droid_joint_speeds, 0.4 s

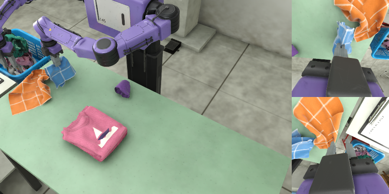R joints 57 73 121 103 -63 -111 29, 480 -384 942, 0 0 -100, 58 -82 0, 34. L joints 81 -18 89 76 -64 -108 124, 343 -206 937, 0 0 -100, -8 -100 0, 2. Torso joints 781. Base. Camera 924 706 1835, -54 -36 -76, -55 84 0

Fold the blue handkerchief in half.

[0.00, 0.00, 0.00, 0.00, 0.00, 0.00, 0.00, 0.64, 0.00, 0.00, 0.00, 0.00, 0.00, 0.00, 0.00, 1.00, 0.000, 0.000, 0.000, 0.000]
